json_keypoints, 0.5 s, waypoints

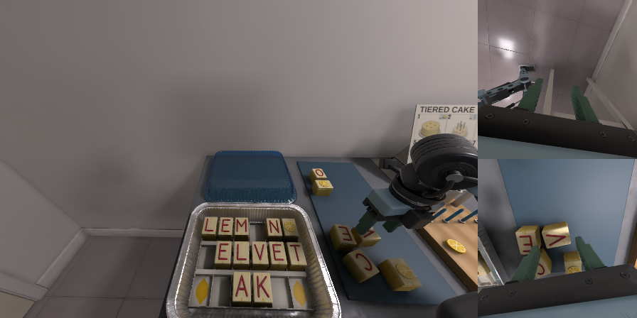R 356 -377 85, 0 0 -100, -10 -100 0, 62. L 354 382 159, 1 -1 -100, 98 -19 1, 50. Base. Head -10 38. Camera 220 -16 454, 77 -14 -62, -18 -98 0
{"right": {"points": [356.1, -376.5, 204.8, 360.4, -336.5, 84.7, 352.3, -417.7, 85.0]}, "left": {"points": [352.8, 382.8, 278.8, 387.9, 375.4, 159.1, 319.4, 388.9, 158.6]}, "base": [0.0, 0.0, 0.000], "head": [-0.182, 0.669]}

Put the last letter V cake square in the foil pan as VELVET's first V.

{"right": {"points": [353.5, -375.7, 183.4, 357.8, -337.9, 63.2, 349.9, -415.0, 63.6]}, "left": {"points": [352.3, 382.7, 278.5, 387.4, 375.4, 158.8, 318.9, 388.9, 158.2]}, "base": [-0.3, -0.2, 0.000]}
